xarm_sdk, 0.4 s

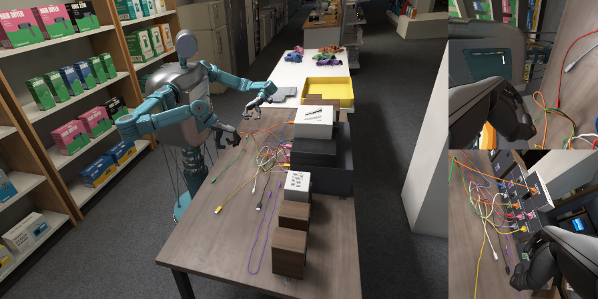R 428 -376 230, 12 -25 -96, 89 46 -1, 17, tips 17 24 107, 17 69 108, 7 44 74. L 410 57 154, 11 -73 -68, 99 14 0, 15, tips 17 -26 107, 17 -68 108, 6 -44 74. Base. Camera 802 -1279 830, -34 78 -52, 94 33 -12
right.set_servo_cartesian([428.3, -376.2, 230.4, -179.6, 16.2, 117.5])
right.set_gripper_position(152)
right.move_thumb(16.9, 24.4, 106.7)
right.move_index(16.9, 69.3, 108.1)
right.move_middle(6.7, 44.0, 73.8)
left.set_servo_cartesian([409.9, 56.7, 154.1, 179.9, 47.2, 98.1])
left.set_gripper_position(135)
left.move_thumb(17.3, -25.6, 106.7)
left.move_index(17.1, -67.9, 107.8)
left.move_middle(6.3, -43.7, 74.5)
base.move(0.0, 0.0, 0.0)

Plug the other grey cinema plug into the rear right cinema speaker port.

right.set_servo_cartesian([428.4, -376.2, 230.6, -179.6, 16.2, 117.5])
right.move_thumb(17.0, 23.9, 107.2)
right.move_index(16.6, 69.7, 107.1)
right.move_middle(6.7, 44.0, 73.9)
left.set_servo_cartesian([363.5, 97.4, 72.3, 179.6, 40.3, 76.5])
left.set_gripper_position(136)
left.move_thumb(16.5, -25.3, 106.7)
left.move_index(16.9, -68.0, 107.8)
left.move_middle(6.6, -43.5, 73.8)
base.move(-0.1, 0.0, 0.0)
